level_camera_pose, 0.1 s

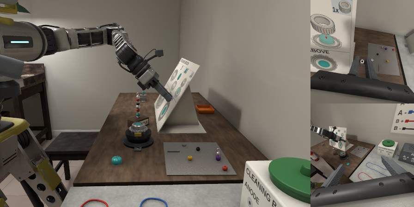R -199 33 287, 71 38 59, 67 -9 -74, 110. L 47 189 770, 70 71 -5, -6 0 -100, 18. Base. Camera 346, 0 27 96, 100 0 0
R450508322571538559567491426110 L512547442570571495494500400018 B500500500

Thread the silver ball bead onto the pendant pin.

L506544458570571503504499400010
